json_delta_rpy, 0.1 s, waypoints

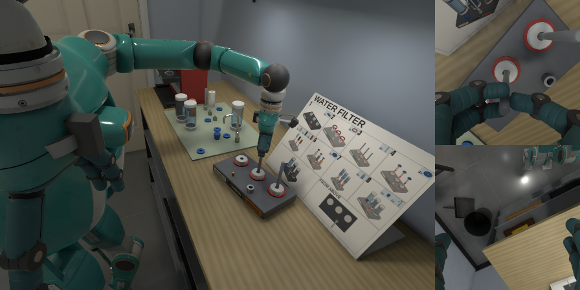R 260 -319 350, 0 0 -100, 0 100 0, 126, tips 0 -75 146, 12 74 147, -12 74 147. L 534 150 130, 1 0 -100, -24 -97 0, 0, tips 0 10 129, 12 -6 130, -12 -7 130. Base. Camera 398 -478 571, -1 83 -56, 100 4 5

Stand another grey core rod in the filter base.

{"right": {"position": {"x": 0.0, "y": 0.0, "z": -0.1}, "rotation": {"roll": 0.2, "pitch": -0.1, "yaw": 0.0}}, "left": {"position": {"x": 0.2, "y": -0.4, "z": -2.9}, "thumb": {"thumb_x": 0.0, "thumb_y": -0.9, "thumb_z": -0.4}, "index": {"index_x": 0.0, "index_y": 0.7, "index_z": -0.2}, "middle": {"middle_x": 0.0, "middle_y": 1.0, "middle_z": -0.4}}, "base": {"forward": -0.1, "left": -0.4, "turn_left": 0.0}}
